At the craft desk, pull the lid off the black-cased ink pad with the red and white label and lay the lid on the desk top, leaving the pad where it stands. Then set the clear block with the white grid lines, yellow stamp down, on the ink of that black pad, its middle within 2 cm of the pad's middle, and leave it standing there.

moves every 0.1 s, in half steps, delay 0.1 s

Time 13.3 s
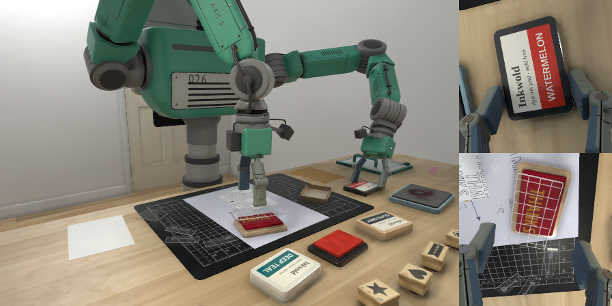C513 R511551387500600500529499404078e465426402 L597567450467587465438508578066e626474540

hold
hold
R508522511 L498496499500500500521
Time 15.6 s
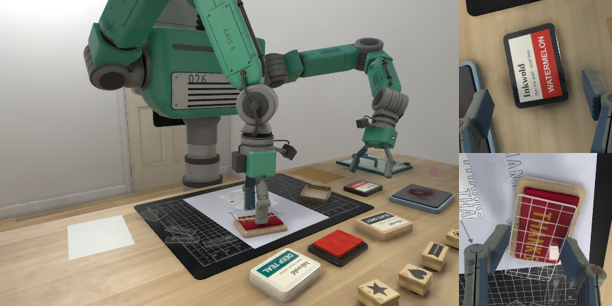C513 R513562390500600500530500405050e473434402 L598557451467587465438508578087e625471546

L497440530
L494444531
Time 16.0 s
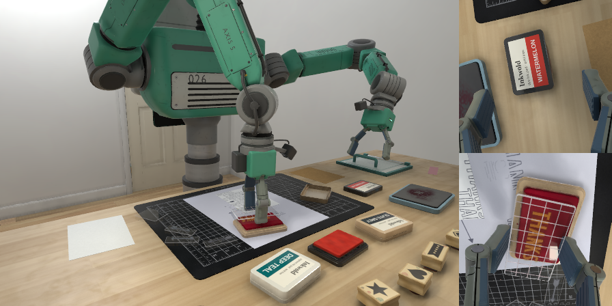C513 R513562390500600500530500405050e473433402 L597546457467587464438509578087e623471557

R504460497 L493466521
R508454493 L496472516
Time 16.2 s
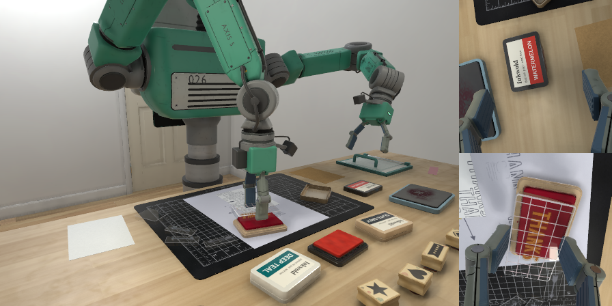C513 R514557389500600500530500405050e471431403 L597542460467587464438509578087e622472560

R507466495 L497484510
L496492503
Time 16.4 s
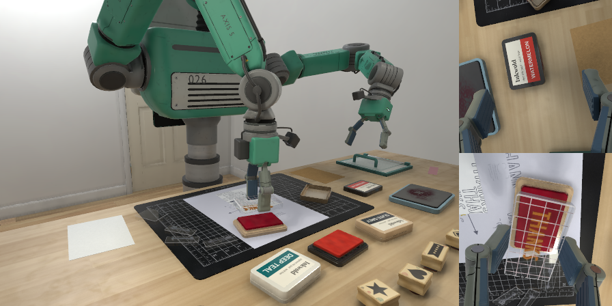C513 R515554389500600500530500405050e469429403 L597541461467587464438508578087e621473562

hold
R498498499
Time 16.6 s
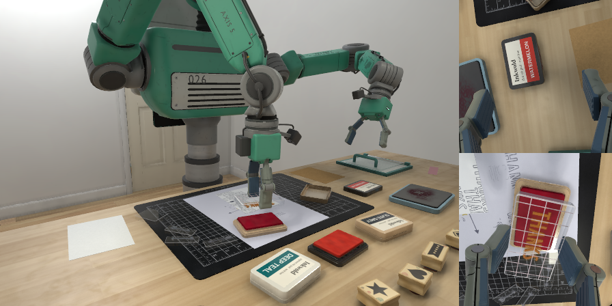C513 R515554389500600500530500405050e469429403 L597541461467587465438508578087e621472562

R505496496
R534496480500490500500
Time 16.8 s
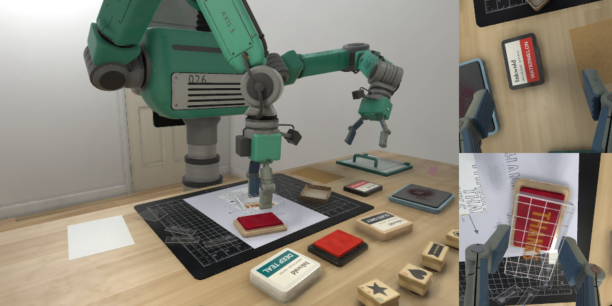C513 R515554388500600500530500405050e469429403 L597540461467587465438508578087e621472562

R567496462500478500500
R587496448500470500500
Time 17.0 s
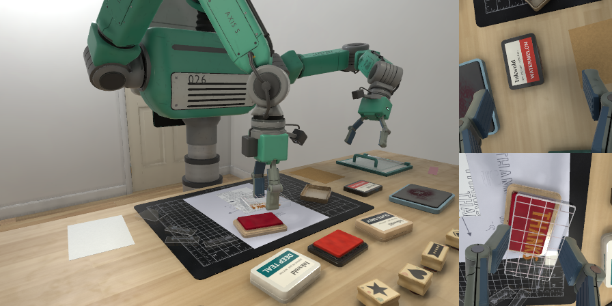C513 R522554385499600500537501407050e471433400 L597540461467587465438508578087e621472562

R592494446498470499500
R591494448499470497500
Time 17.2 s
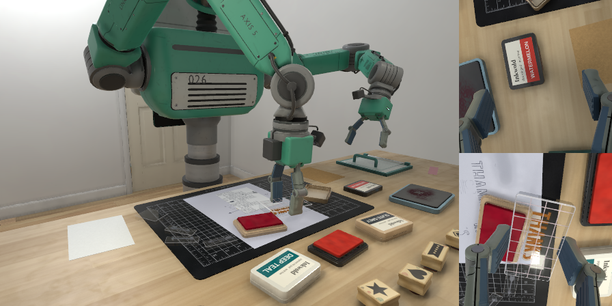C513 R532554379499600500547501412050e474440396 L597541461467588465438508578087e621472562

R589498451499472497500
R575516457498476499500
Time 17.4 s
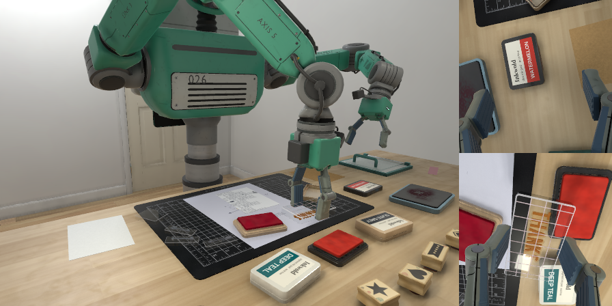C513 R541554374499600501556501417050e477447394 L597541461467587465438508578087e621472562

R556534470498482499500
R528542483499490497500
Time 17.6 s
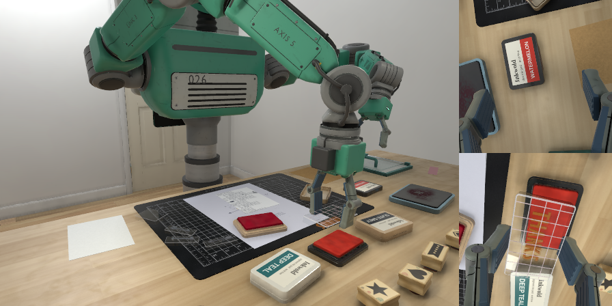C513 R548557370499600500561501421050e481455393 L597541461467587465438508578087e621472562

R507536495
R497520501
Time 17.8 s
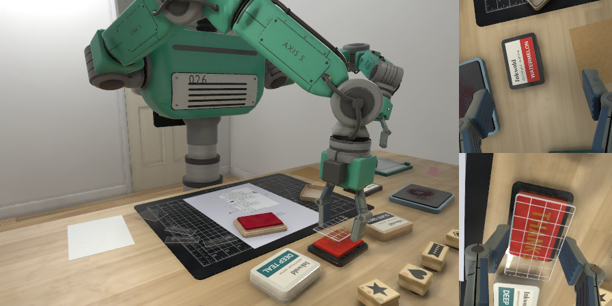C513 R549562369500600500563501422050e482459392 L597541461467587465438508578087e621472562

hold
hold
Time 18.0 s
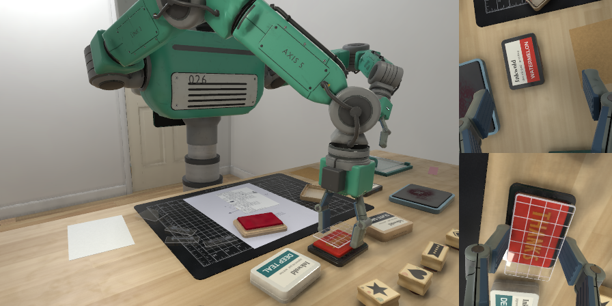C513 R549563369500600500563500422050e482460392 L597541461467587465438508578087e621472562

R497496501
R497498501500500500527
hold
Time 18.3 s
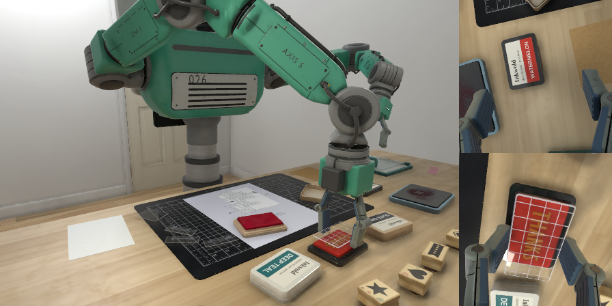C513 R549563369500600500563500422050e482460392 L597541461467587465438508578087e621472562

hold
hold
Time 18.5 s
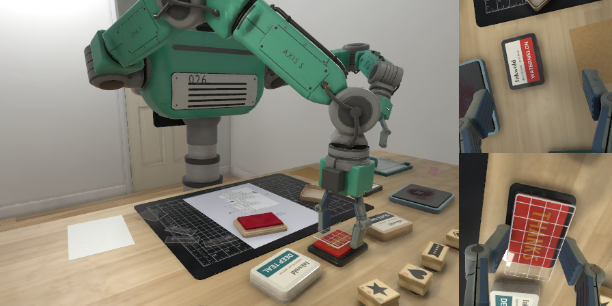C513 R549563369500600500563500422064e482460392 L597541461467587465438508578087e621472562

hold
hold
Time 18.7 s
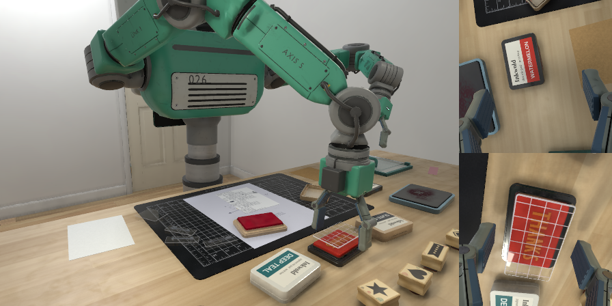C513 R549563369500600500563500422078e482460392 L597541461467587465438508578087e621472562

R497492501
R497474501
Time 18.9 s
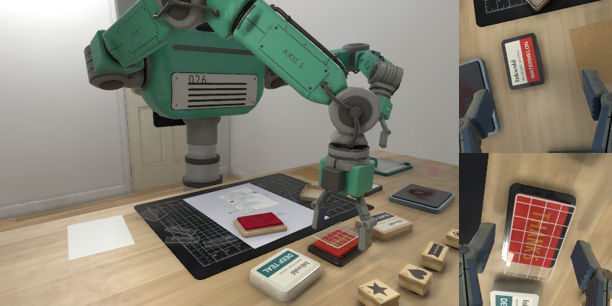C513 R549563369500600500563500422078e482460392 L597541461467587465438508578087e621472562

R496452500
R485432498
